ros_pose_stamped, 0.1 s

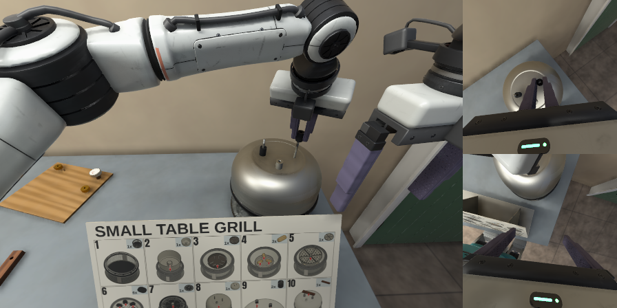R 369 -200 312, 0 0 -100, 26 -97 0, 128. L 564 -117 290, 44 -17 -88, -35 -94 0, 16. Base. Camera 155 9 551, 77 8 -63, 10 -99 0
right_pose: {position: {x: 0.3690, y: -0.2003, z: 0.3122}, orientation: {x: 0.992, y: 0.130, z: 0.000, w: 0.001}}
right_gripper: {position: 0.1280}
left_pose: {position: {x: 0.5640, y: -0.1175, z: 0.2899}, orientation: {x: 0.955, y: -0.173, z: 0.239, w: 0.044}}
left_gripper: {position: 0.0159}
base: {forward: 0.0000, left: 0.0000, turn_left: 0.000}

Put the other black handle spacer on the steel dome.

left_pose: {position: {x: 0.5639, y: -0.1165, z: 0.2869}, orientation: {x: 0.955, y: -0.173, z: 0.239, w: 0.044}}
left_gripper: {position: 0.0099}
base: {forward: -0.0002, left: 0.0001, turn_left: 0.000}
